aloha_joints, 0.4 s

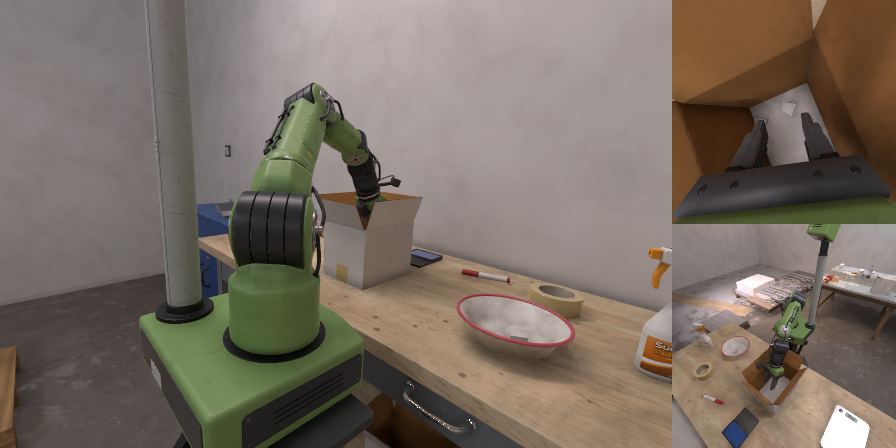R joints -46 49 -34 80 -16 32 -128, 536 238 130, 42 -1 -91, -21 -97 -9, 48. Torso joints 278. Camera -222 -387 361, 66 72 -21, 74 -67 4
[-0.806, 0.853, -0.589, 1.391, -0.272, 0.560, -2.232, 0.51, 0.278]

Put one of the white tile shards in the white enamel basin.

[-0.782, 1.063, -0.588, 1.240, -0.208, 0.547, -2.196, 0.51, 0.278]
